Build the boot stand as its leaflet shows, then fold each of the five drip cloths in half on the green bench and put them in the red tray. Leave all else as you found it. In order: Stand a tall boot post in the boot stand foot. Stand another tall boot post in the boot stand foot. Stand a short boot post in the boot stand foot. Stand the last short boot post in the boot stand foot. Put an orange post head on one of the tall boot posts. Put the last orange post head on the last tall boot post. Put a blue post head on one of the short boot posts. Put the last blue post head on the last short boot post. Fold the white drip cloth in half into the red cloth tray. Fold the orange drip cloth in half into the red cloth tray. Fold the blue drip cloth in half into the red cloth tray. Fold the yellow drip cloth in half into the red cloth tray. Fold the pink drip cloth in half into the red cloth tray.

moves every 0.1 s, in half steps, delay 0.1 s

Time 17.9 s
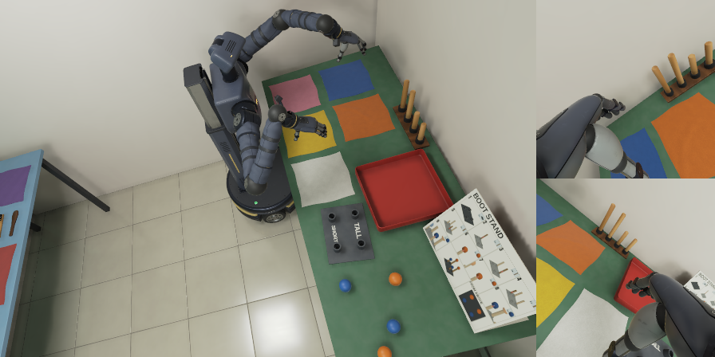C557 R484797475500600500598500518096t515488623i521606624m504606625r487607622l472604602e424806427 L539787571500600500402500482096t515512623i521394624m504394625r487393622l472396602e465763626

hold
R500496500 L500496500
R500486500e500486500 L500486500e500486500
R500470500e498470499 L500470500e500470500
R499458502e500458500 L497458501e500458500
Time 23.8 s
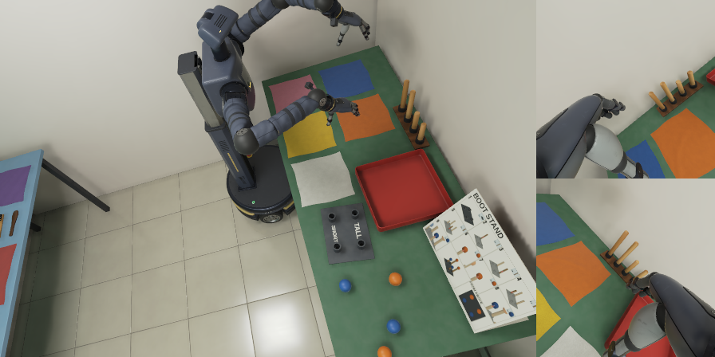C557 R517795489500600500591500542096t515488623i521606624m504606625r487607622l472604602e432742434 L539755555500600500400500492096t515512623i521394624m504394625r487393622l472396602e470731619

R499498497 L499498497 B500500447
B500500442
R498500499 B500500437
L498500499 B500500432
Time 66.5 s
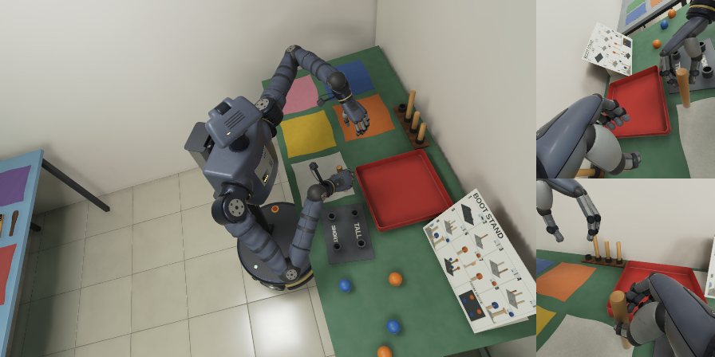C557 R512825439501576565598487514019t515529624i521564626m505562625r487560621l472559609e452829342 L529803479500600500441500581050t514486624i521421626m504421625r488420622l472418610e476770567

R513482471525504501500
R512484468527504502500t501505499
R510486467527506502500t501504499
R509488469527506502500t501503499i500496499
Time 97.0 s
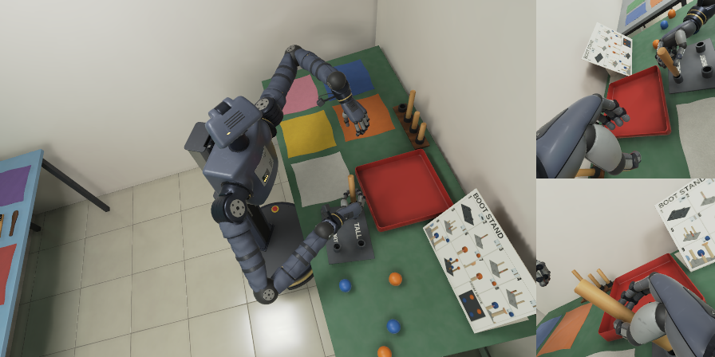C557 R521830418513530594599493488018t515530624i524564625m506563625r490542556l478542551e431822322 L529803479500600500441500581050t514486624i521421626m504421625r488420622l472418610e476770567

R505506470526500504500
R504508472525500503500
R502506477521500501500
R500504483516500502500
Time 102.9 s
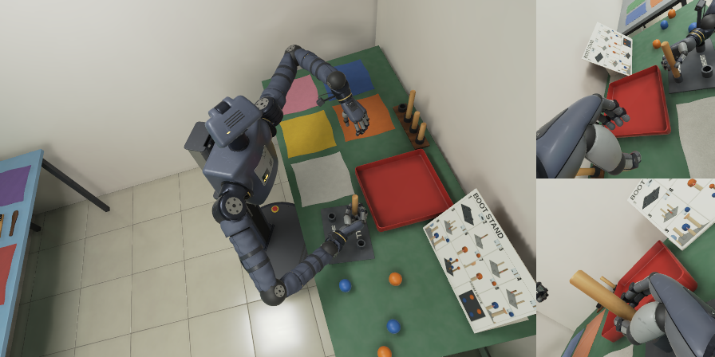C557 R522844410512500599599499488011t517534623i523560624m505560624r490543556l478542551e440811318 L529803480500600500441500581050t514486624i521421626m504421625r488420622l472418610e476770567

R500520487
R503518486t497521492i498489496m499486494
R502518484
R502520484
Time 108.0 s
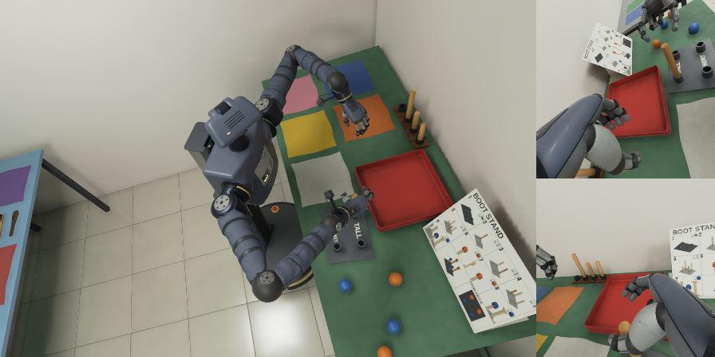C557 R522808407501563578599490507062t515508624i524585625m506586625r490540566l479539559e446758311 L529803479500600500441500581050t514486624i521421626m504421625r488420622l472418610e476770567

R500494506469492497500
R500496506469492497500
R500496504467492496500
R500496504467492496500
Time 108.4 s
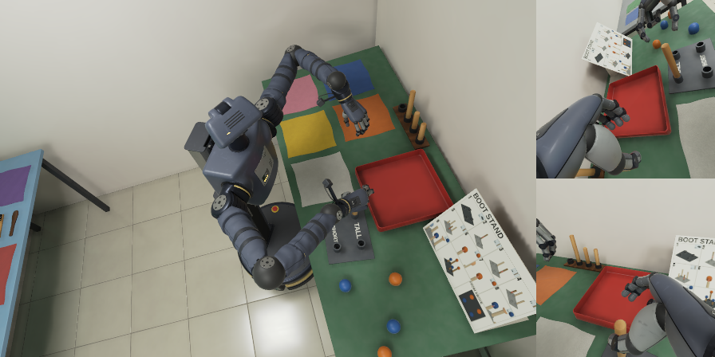C557 R522808408499581559598490516062t515508624i524585625m506586625r490540566l479539559e450745317 L529803479500600500441500581050t514486624i521421626m504421625r488420622l472418610e476770567

R500496506467492496500
R500496506467492496500e516450538
R500496506469492497500
R502498507469492497500
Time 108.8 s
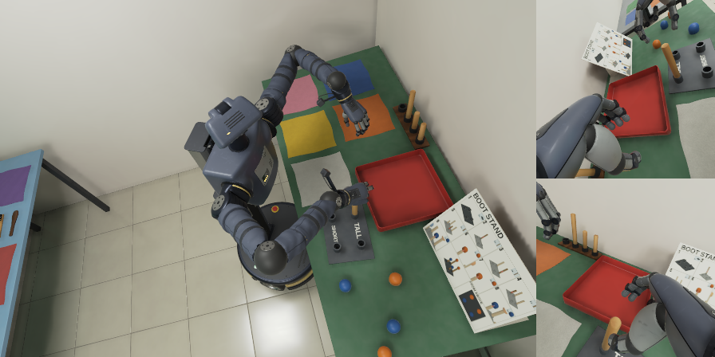C557 R522808408498593537597492524062t515508624i524585625m506586625r490540566l479539559e453735324 L529802479500600500441500581050t514486624i521421626m504421625r488420622l472418610e476770567

R500498506469492497500
R500496506469494497500
R500498506474494496500
R500498506478494496500e509470538
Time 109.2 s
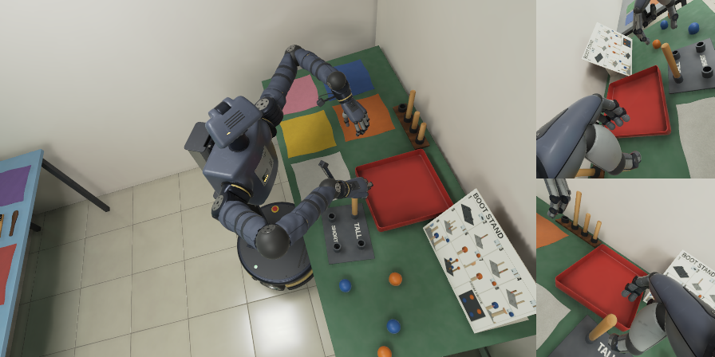C557 R522808408499598518595496529062t515508624i524585625m506586625r490540566l479539559e457727333 L529803479500600500441500581050t514486624i521421626m504421625r488420622l472418610e476770567

R500498504480496497500
R499498502484496498500
R499500502487496500500
R499500502492498499500
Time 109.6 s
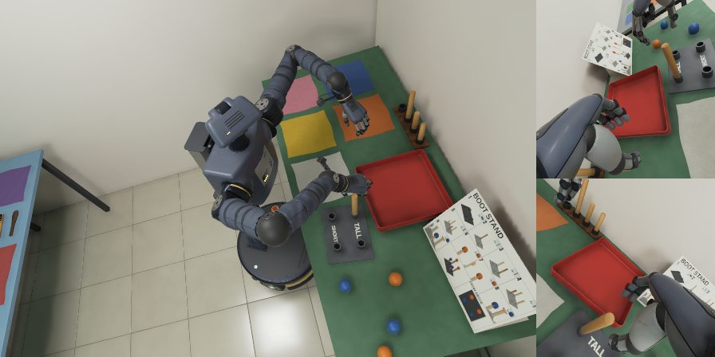C557 R522807409501600502594499534062t515508624i524585625m506586625r490540566l479539559e458722340 L529803479500600500441500581050t514486624i521421626m504421625r488420622l472418610e476770567

hold
hold
R500502500t500501500i500499500m500499500
R500508500t500510500i500490500m500491500
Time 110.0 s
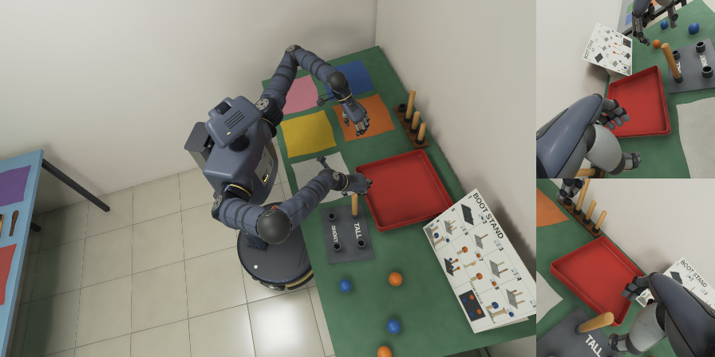C557 R522807409501600500594499534062t515508624i524585625m506586625r490540566l479539559e459721341 L529803479500600500441500581050t514486624i521421626m504421625r488420622l472418610e476770567

R500516500t500504500i500498500m500498500
R499526502t501513499i500494500m500494499r500500499l500500498
R499536502t500504500i500495500m500495500r500500501l501500500
R499544502i500495500m500495500
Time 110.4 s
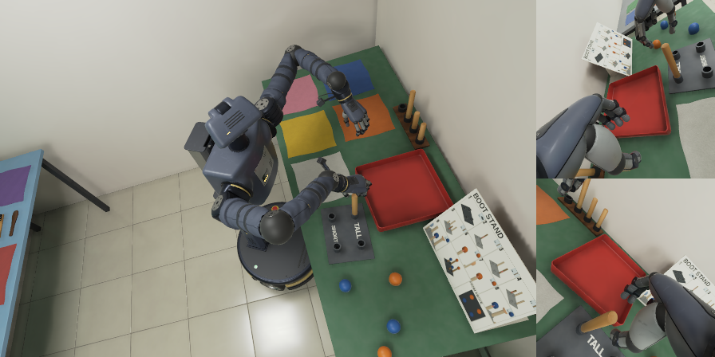C557 R522810409501600500594499534050t515515624i524580625m506581625r490540565l478539559e461722341 L529803479500600500441500581050t514486624i521421626m504421625r488420622l472418610e476770567

R500550500t499500500i500496500m500496500l500500501
R498552499t500509499i500496499m500496499r500500499l500500499e525532501
R498550499t500501500i500499500m500499500r499500500l500500501
R499546502t501506500i500497500m500497500r500500499l500500499
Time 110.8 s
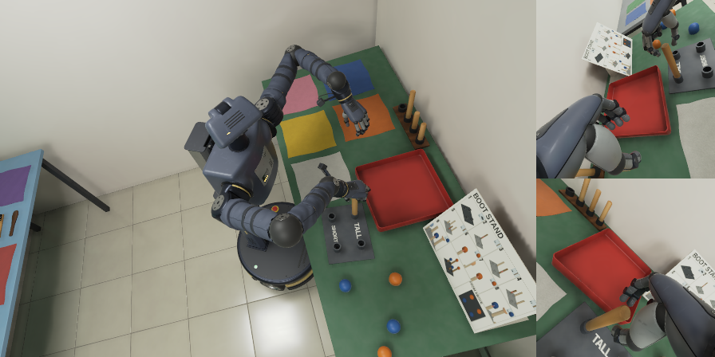C557 R522822409501600500594499534036t515522624i524573625m506574624r490540566l479539559e466729341 L529803479500600500441500581050t514486624i521421626m504421625r488420622l472418610e476770567

R500540500t500496501i500502501m500501501r500500501l500500501
R500530500i500501500
R501520498
R500510500
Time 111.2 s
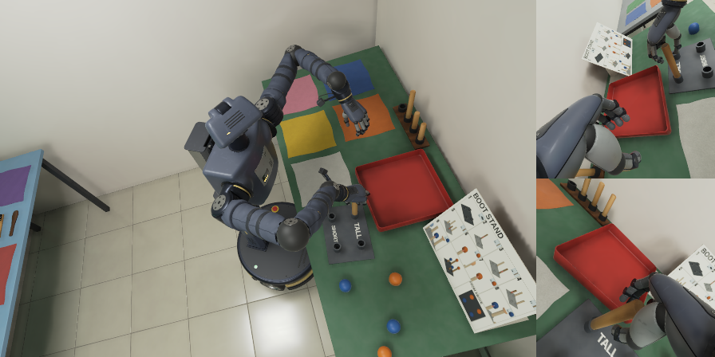C557 R522830409501600500594499534038t515521625i524574625m506574625r490540566l479539560e470736340 L529803479500600500441500581050t514486624i521421626m504421625r488420622l472418610e476770567

hold
hold
hold
R498502499
R498506499
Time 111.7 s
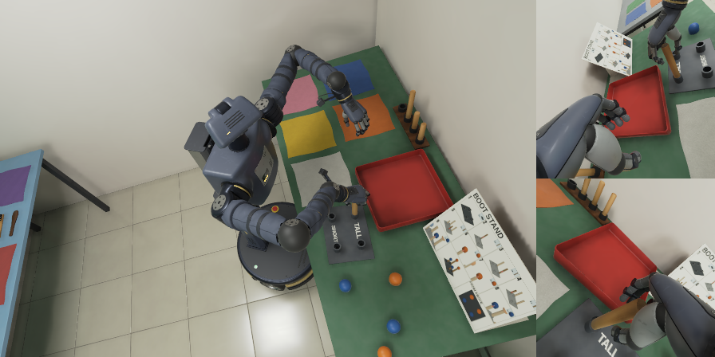C557 R522831409501600500594499534039t515520625i524574625m506574625r490540567l479539560e470737340 L529803479500600500441500581050t514486624i521421626m504421625r488420622l472418610e476770567

R500508500
R500508500
R500510500
R500510500
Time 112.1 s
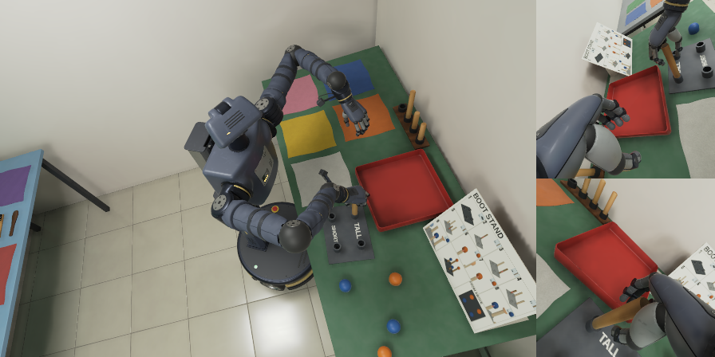C557 R522832409501600500594499534039t515520625i524574625m506574625r490540567l479539560e471739340 L529803479500600500441500581050t514486624i521421626m504421625r488420622l472418610e476770567

R501508498
R500508500
R500510500
R500510500
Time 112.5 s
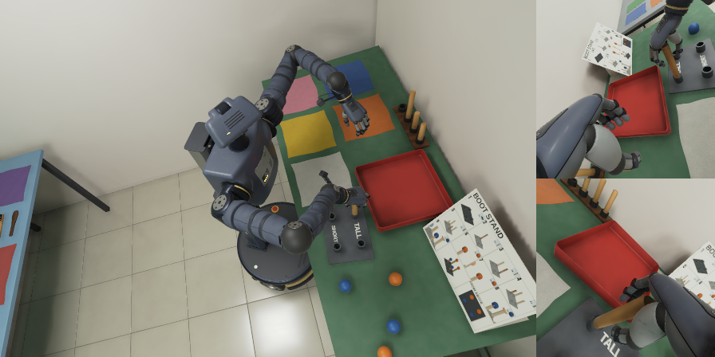C557 R522834409501600500594499534039t515520625i524574625m506574625r490540567l479539560e472741340 L529803479500600500441500581050t514486624i521421626m504421625r488420622l472418610e476770567

R500508500
R498508499e503502503
R498510499
R500510500
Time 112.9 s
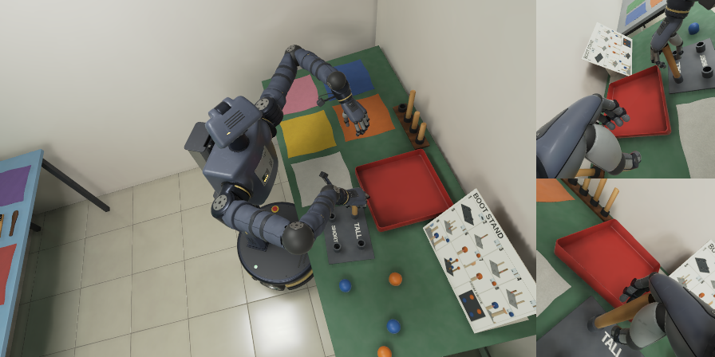C557 R522836409501600500594499534039t515520625i524574625m506574625r490540567l479539560e472742340 L529803479500600500441500581050t514486624i521421626m504421625r488420622l472418610e476770567

R500510500
R500508500
R500508500
R500508500
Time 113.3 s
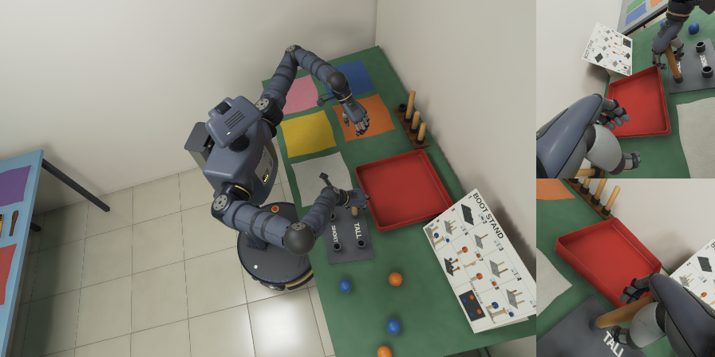C557 R522838409501600500594499534039t515520625i524574625m506574625r490540567l479539560e473744340 L529803479500600500441500581050t514486624i521421626m504421625r488420622l472418610e476770567

R500510500
R498512499
R499510497
R499510497
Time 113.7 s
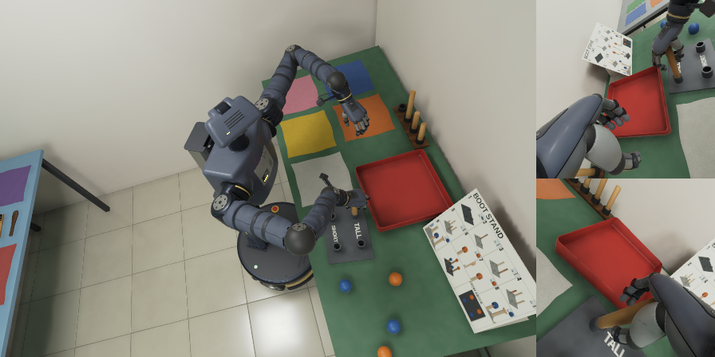C557 R522839409501600500594499534039t515520625i524574625m506574625r490540567l479539560e474745340 L529802479500600500441500581050t514486624i521421626m504421625r488420622l472418610e476770567

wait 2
R499512497t500499500
R499514497
R499518497
R497520497
R497522497
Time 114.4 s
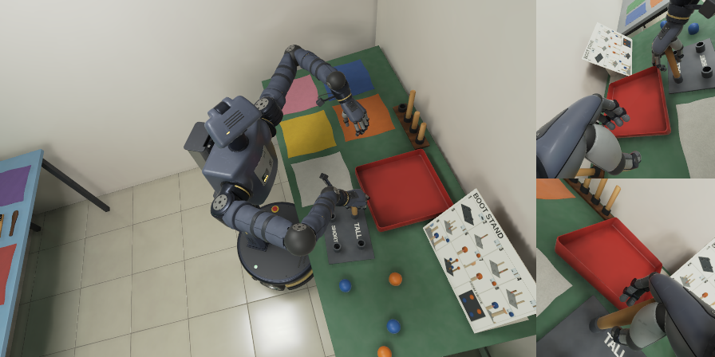C557 R522840410502600500594498534040t515519625i524574625m506574625r490540567l479539560e474746340 L529802480500600500441500581050t514486624i521421626m504421625r488420622l472418610e476770567

Rt500500499
R498524495
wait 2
R498516495
R498510495t500500501
R497504497
